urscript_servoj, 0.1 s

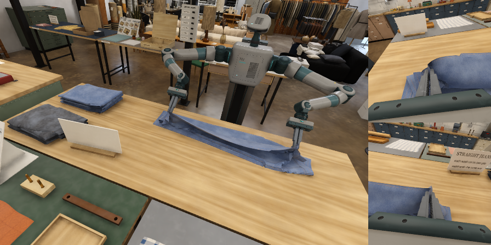R joints 75 71 -88 119 -152 52 -109, 693 -407 951, 82 0 -57, 0 -100 0, 6. L joints 70 68 -83 122 -155 57 -107, 688 372 941, 82 0 -57, 0 -100 0, 5. Torso joints 684. Base. Camera 1602 -25 1617, -76 -23 -61, -35 93 8
servoj([1.3020, 1.2418, -1.5297, 2.0765, -2.6504, 0.9000, -1.9074]) # right
rq_move(243) # right
servoj([1.2199, 1.1833, -1.4567, 2.1214, -2.7046, 0.9970, -1.8631]) # left
rq_move(245) # left
set_torso([0.684])
set_base([0.000, 0.000, 0.0000])

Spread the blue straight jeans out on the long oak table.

servoj([1.2885, 1.2586, -1.5286, 2.1037, -2.6765, 0.9048, -1.8883]) # right
servoj([1.2057, 1.1926, -1.4563, 2.1389, -2.7286, 0.9979, -1.8447]) # left
rq_move(255) # left
